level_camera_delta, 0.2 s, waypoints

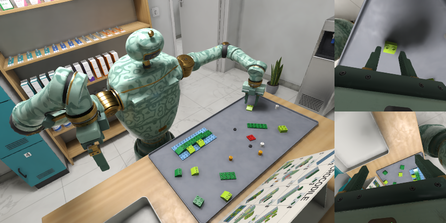R -238 390 341, -1 100 0, -36 0 93, 110. L 401 689 868, 0 100 0, 85 0 -53, 42. Base. Camera 1542, -8 62 78, 99 13 0

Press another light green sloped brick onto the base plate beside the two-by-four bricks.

R500500500 L500500500500500499500
